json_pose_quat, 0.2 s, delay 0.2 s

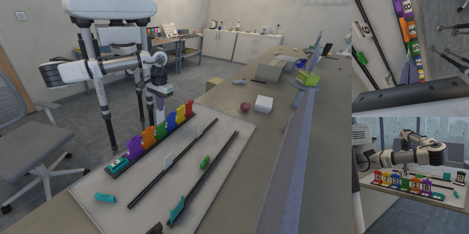R 558 64 187, -1 0 -100, -91 -42 1, 1. Base. Camera 1147 -172 567, -73 39 -56, 46 89 2
{"arm": {"position": [0.558, 0.064, 0.187], "rotation": [0.001, 0.841, -0.541, -0.004], "gripper": 0.001}, "base": [0.000, 0.000, 0.000]}

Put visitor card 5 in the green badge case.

{"arm": {"position": [0.558, 0.063, 0.175], "rotation": [0.000, 0.844, -0.537, 0.000], "gripper": 0.000}}
